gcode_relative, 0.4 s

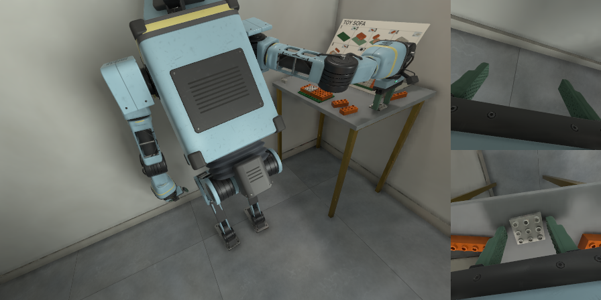R -223 -668 739, 1 0 -100, -3 100 0, 62. L 291 286 236, 49 -22 -84, -8 -97 21, 110. Base. Camera -682 204 1251, 74 -23 -63, -43 -89 -18

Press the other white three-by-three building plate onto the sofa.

T1 G91 G1 X0.0 Y0.0 Z-0.5 A0.0 B0.0 C0.0 S21.6
